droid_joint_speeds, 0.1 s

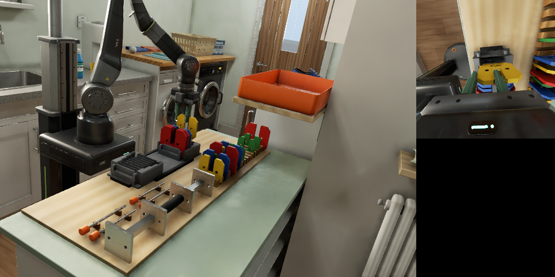R joints -50 18 110 0 52 140, 326 217 158, 0 0 -100, 100 0 0, 37. Torso joints 517. Base. Camera 1011 -914 573, -41 84 -35, 87 48 14

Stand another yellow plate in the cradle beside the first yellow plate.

[0.02, 0.01, 0.08, 0.00, -0.09, -0.02, 0.75, 0.000, 0.000, 0.000, 0.00]
